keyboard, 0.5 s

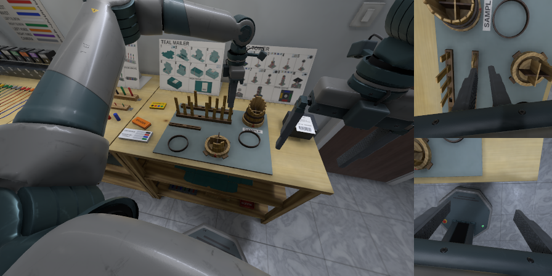R 249 277 192, 0 100 0, 93 0 -38, 128. L 105 368 522, 1 100 -2, -1 -2 -100, 22. Base. Camera 521, 0 76 65, 100 0 0

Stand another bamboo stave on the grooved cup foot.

L> d15 f1 w70 e7
